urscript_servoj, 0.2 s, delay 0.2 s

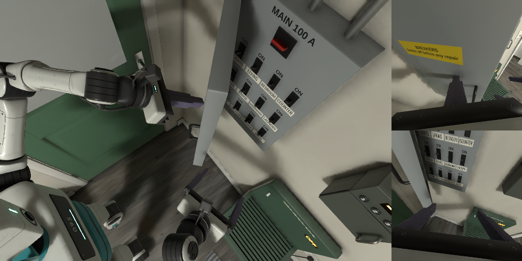R joints 107 53 -76 117 -107 78 52, 553 -175 1222, 75 18 -64, 23 -97 0, 128. L joints 137 22 -100 77 -81 65 -141, 610 40 1382, 75 -28 -60, -35 -94 0, 0. Torso joints 392. Camera 396 -178 1906, 28 27 -92, 79 -61 6
servoj([1.8751, 0.9233, -1.3324, 2.0336, -1.8744, 1.3671, 0.9139]) # right
rq_move(0) # right
servoj([2.3953, 0.3885, -1.7371, 1.3360, -1.4156, 1.1404, -2.4616]) # left
rq_move(255) # left
set_torso([0.392])

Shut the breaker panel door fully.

servoj([1.8753, 0.9222, -1.3321, 2.0308, -1.8732, 1.3666, 0.9122]) # right
servoj([2.2722, 0.2082, -1.7896, 1.1126, -1.5003, 0.9654, -2.4713]) # left
